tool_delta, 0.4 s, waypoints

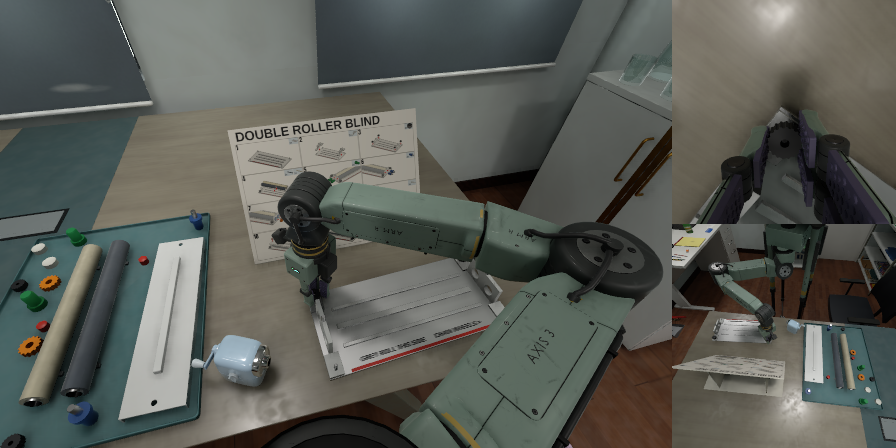R -44 562 369, 0 100 0, 58 0 81, 22. Base. Head 2 45. Camera 1346, 0 70 71, 100 0 0

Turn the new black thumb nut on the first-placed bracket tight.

R500500500500500606515 B500500500 E501500
